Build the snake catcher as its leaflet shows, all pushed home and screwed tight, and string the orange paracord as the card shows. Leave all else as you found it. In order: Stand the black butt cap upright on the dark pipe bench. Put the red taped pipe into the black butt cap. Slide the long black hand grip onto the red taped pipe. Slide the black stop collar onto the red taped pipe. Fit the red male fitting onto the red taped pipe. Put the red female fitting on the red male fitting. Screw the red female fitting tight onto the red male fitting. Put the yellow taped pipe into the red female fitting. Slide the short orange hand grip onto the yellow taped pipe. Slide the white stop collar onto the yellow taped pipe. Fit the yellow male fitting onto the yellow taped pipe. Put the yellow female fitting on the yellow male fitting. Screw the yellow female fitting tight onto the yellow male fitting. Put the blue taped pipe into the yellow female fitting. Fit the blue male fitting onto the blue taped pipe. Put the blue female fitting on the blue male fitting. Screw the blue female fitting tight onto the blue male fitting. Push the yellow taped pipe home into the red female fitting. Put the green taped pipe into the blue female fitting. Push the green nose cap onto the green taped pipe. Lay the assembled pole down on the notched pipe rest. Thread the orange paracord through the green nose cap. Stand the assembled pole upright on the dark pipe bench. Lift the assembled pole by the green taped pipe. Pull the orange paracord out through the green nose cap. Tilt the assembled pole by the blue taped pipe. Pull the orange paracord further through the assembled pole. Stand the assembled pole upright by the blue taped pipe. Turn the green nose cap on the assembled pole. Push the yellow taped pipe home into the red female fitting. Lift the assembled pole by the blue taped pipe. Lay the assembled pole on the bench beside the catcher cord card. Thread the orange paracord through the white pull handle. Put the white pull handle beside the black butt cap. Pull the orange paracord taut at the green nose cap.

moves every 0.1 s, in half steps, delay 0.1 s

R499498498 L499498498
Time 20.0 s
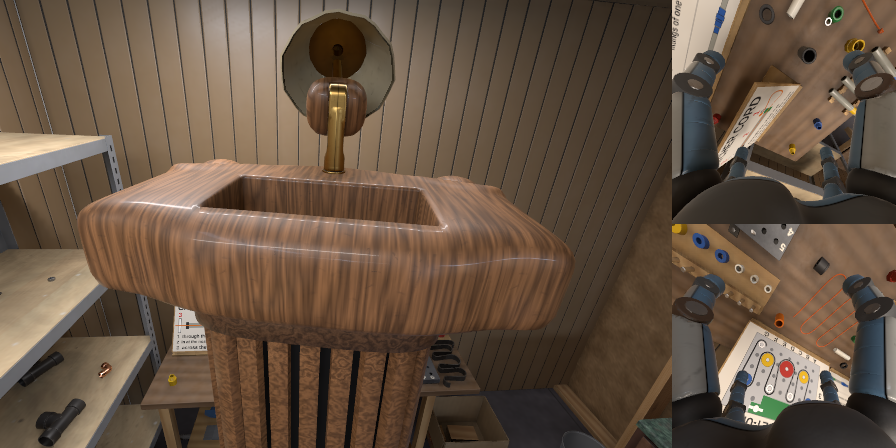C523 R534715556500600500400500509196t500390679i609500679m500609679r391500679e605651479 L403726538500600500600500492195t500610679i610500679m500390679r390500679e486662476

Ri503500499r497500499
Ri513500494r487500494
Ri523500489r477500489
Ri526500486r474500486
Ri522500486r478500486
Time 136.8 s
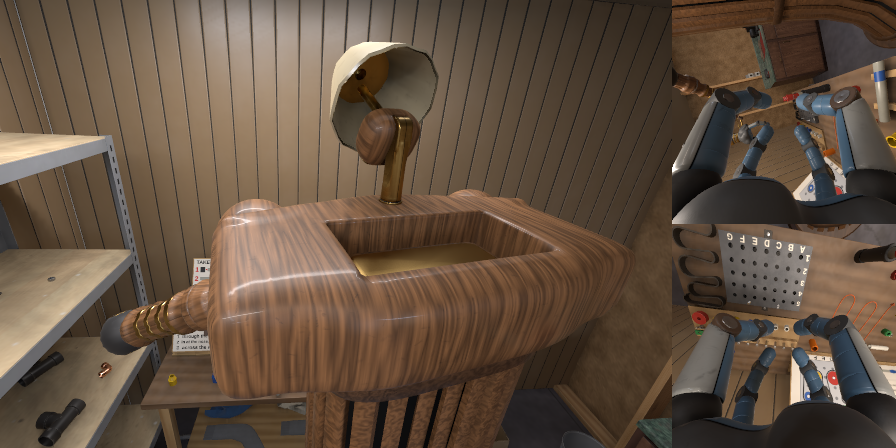C523 R572703529500600500414500552046t500467679i532500679m500532679r468500679e661644478 L440709482590529469458576451055t500537679i538500679m500463679r463500679e373650409

hold
hold
R487502495500492500500 B500500500
R479510496500480500500
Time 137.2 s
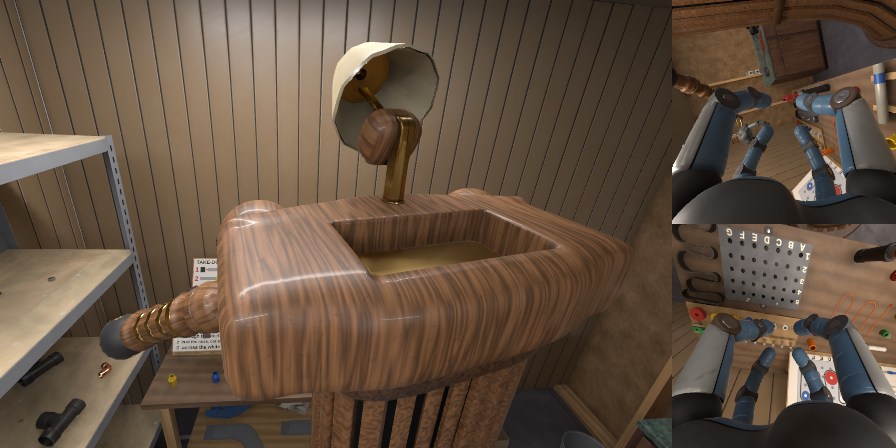C523 R570703529500600500413500550046t500467679i532500679m500532679r468500679e662644481 L439710481591529470459577450055t500537679i538500679m500463679r463500679e376650406

R464518498500468500500
R449522499500458500500
R437526495500454500500
R431526493501450502500
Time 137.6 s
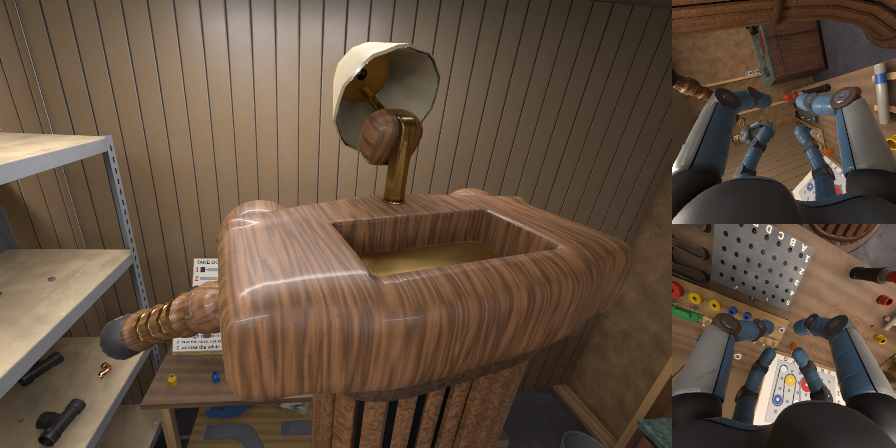C523 R560708529500600499403500525046t500467679i532500679m500532679r468500679e657643488 L440710482591529470459577450055t500537679i538500679m500463679r463500679e376650406

R430526494501448502500
R431526493503450501500
R432526495503450501500
R432526495500450500500
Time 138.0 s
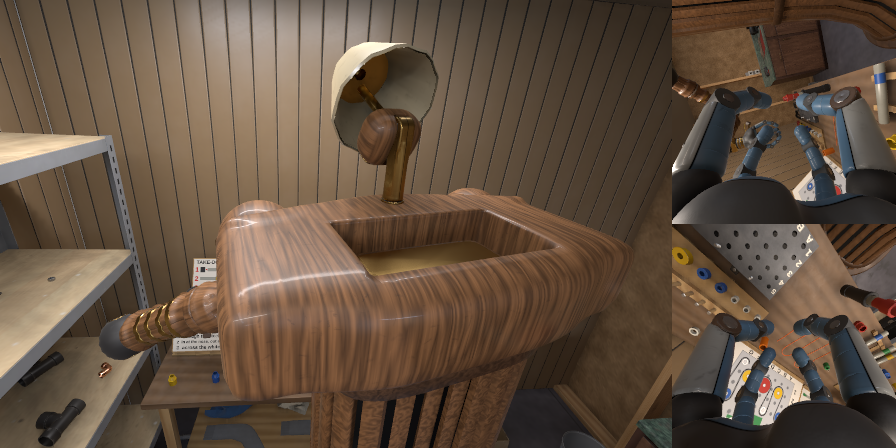C523 R545714529500600500401500486046t500467679i532500679m500532679r468500679e647642499 L440710481591529470459577450055t500537679i538500679m500463679r463500679e376650406

R432526495500450500500e437488550
R434528494501448502500
R434526494501448502500
R432526495501450502500
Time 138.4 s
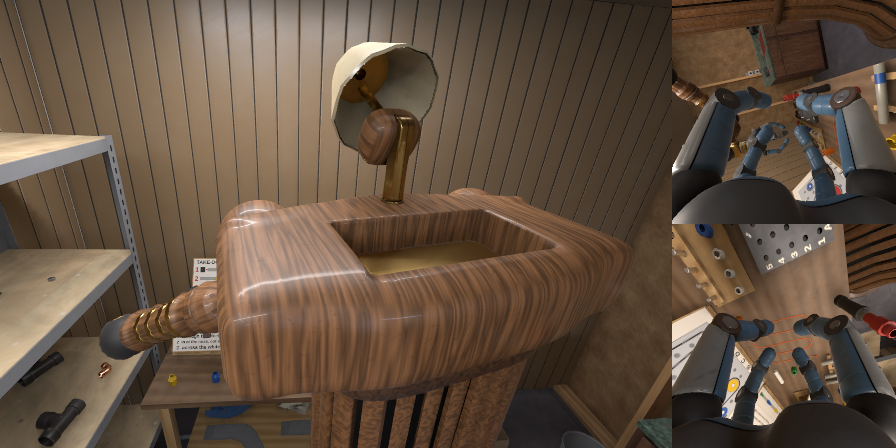C523 R529721528501600500415501448046t500467679i532500679m500532679r468500679e633640510 L440710482591529470459577450055t500537679i538500679m500463679r463500679e376649406

R434526494501450502500
R434526494501450502500
R436526494501450502500
R437526491501450502500
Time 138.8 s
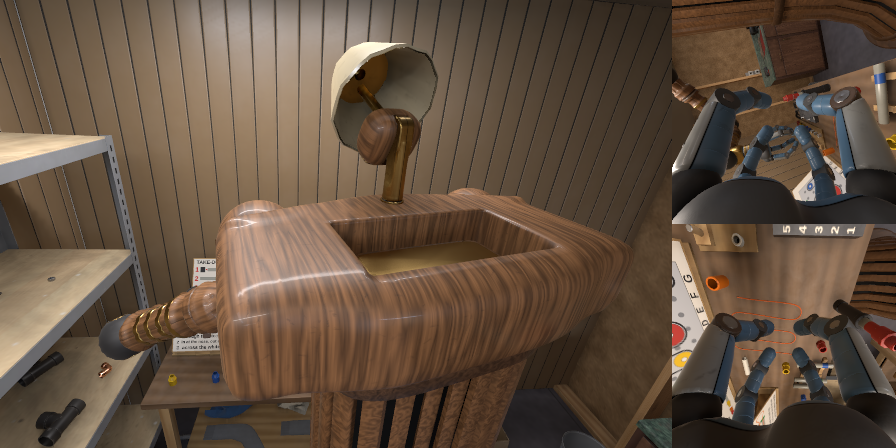C523 R514727528501600500441500419046t500467679i532500679m500532679r468500679e618639518 L440710481591529470459577450055t500537679i538500679m500463679r463500679e376650405

R441526485501450502500
R446526476501450502500e437494517
R452524467501450502500e443492514
R460524459501450502500
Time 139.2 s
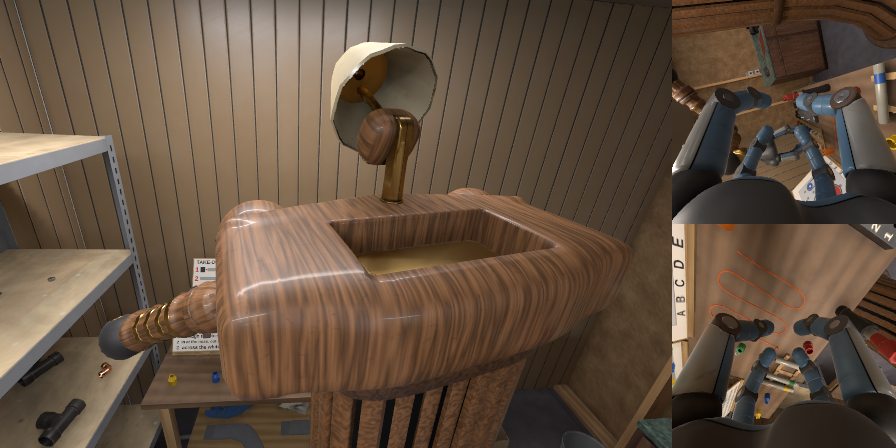C523 R500733524501600500477500403046t500467679i532500679m500532679r468500679e603638522 L440710481591529470459577450055t500537679i538500679m500463679r463500679e376649405

R463524451501450502500
R468524444501448502500
R470522439501448502500
R471522436500450500500
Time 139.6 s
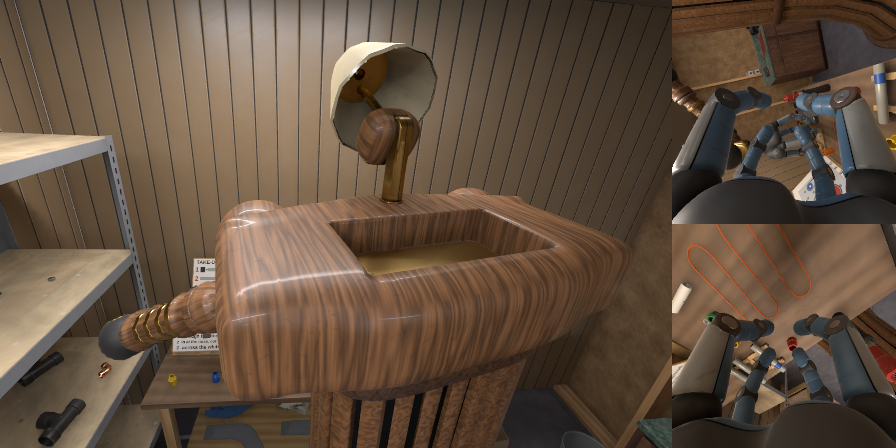C523 R491740511501600501522500402046t500467679i532500679m500532679r468500679e589638524 L440710481591529470459577450055t500537679i538500679m500463679r463500679e376649405

R471522436498450501500
R473524435498450501500
R473528435501450502500e442500497
R472534438501452502500
